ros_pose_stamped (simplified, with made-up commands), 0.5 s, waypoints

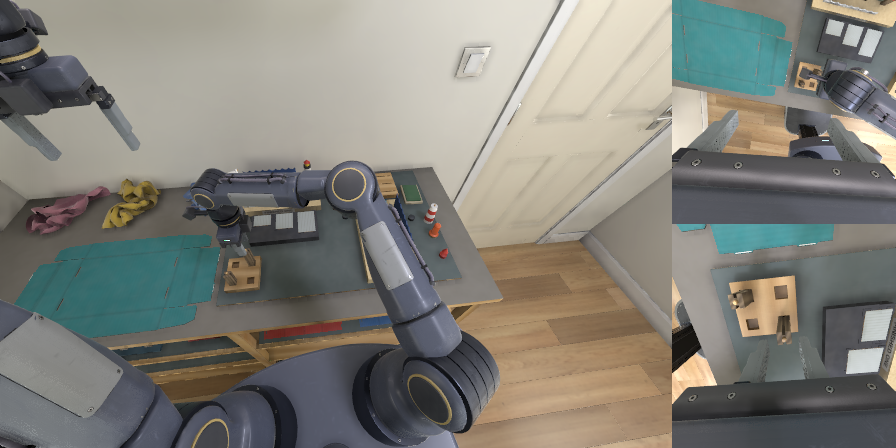R 495 156 134, 0 -1 -100, 99 -12 0, 36. L 482 295 497, 0 0 -100, 0 -100 0, 110. Base. Head -13 52. Camera 47 -15 747, 60 -14 -79, -22 -97 0
right_pose: {position: {x: 0.4954, y: 0.1561, z: 0.1338}, orientation: {x: 0.748, y: 0.664, z: -0.003, w: 0.001}}
right_gripper: {position: 0.0361}
left_pose: {position: {x: 0.4817, y: 0.2946, z: 0.4970}, orientation: {x: 1.000, y: 0.000, z: -0.001, w: 0.001}}
left_gripper: {position: 0.1100}
base: {forward: 0.0000, left: 0.0000, turn_left: 0.000}
head: {pan: -0.225, tilt: 0.908}

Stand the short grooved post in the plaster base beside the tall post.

right_pose: {position: {x: 0.4951, y: 0.1572, z: 0.0966}, orientation: {x: 0.745, y: 0.667, z: 0.002, w: 0.001}}
left_pose: {position: {x: 0.4814, y: 0.2943, z: 0.4968}, orientation: {x: 1.000, y: 0.000, z: 0.000, w: 0.000}}
